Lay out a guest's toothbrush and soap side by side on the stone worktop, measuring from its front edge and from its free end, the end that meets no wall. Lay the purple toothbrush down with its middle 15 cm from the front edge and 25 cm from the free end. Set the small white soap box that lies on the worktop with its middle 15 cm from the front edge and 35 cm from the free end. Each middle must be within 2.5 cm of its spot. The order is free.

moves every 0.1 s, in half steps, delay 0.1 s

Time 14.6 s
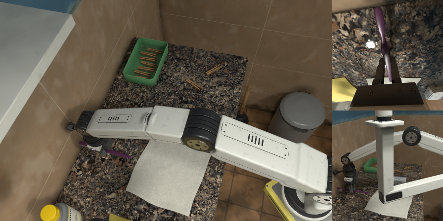C559 R432719344500600500529500596013

hold
hold
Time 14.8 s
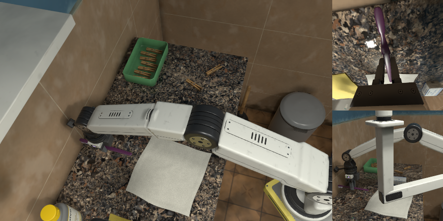C559 R433717345500600500529500596013

hold
R515498509
R534496521
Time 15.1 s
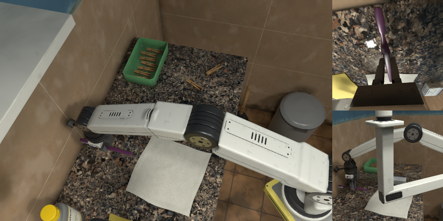C559 R433717345500600500529500596013

R559492541
R579490554
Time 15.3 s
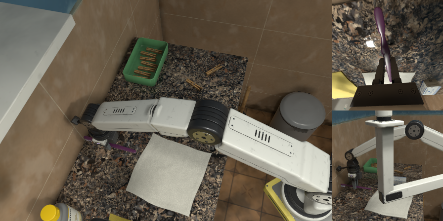C559 R438716348500600500529500596013

R591490561
R593492561
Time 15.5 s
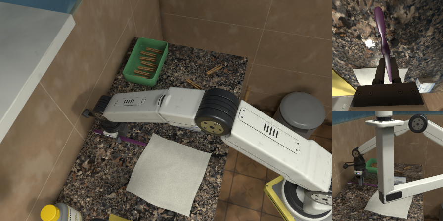C559 R447715354499600500529500596013

R593496563
R593498563
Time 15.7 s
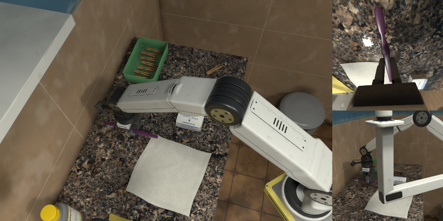C559 R457715360499600500529500596013

R595498563
R593498561
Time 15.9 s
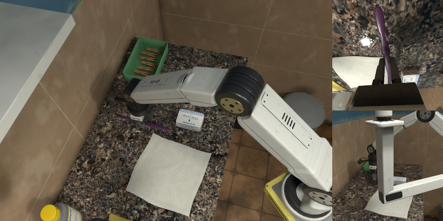C559 R467714367499600500529500596013

R593500561
R593500563
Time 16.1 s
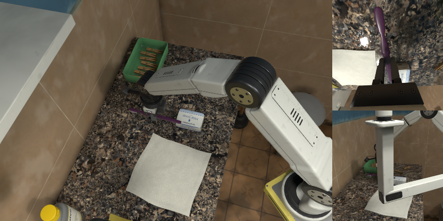C559 R477714373499600500529500596013

R593500563
R593500563
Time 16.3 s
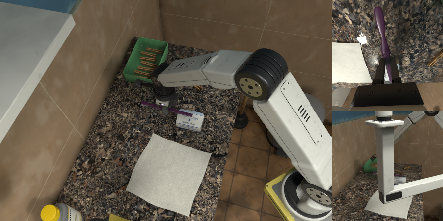C559 R487714380499600500529500596013

R593504561
R591512559
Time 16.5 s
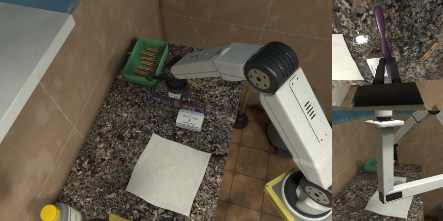C559 R496714387499600500529500596013

R576532550
R555550538
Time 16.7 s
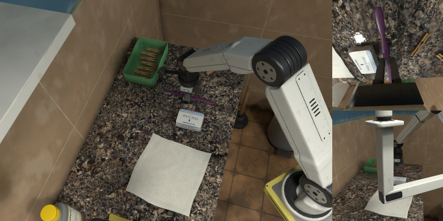C559 R506716393499600500529500596013

R532554520
R511546507
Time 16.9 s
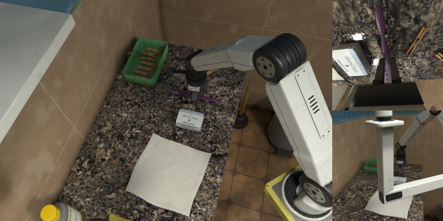C559 R511722396500600500529500596013

R502532502
R500518500500500500525
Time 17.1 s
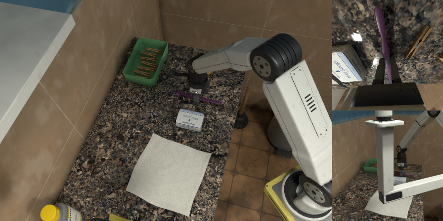C559 R512727396500600500529500596013

R498508500
hold
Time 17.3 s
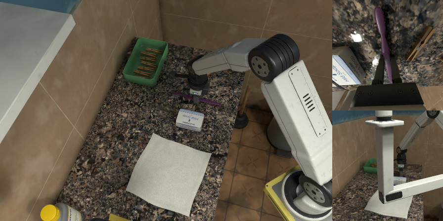C559 R512728396500600500528500596025

R500500500
hold
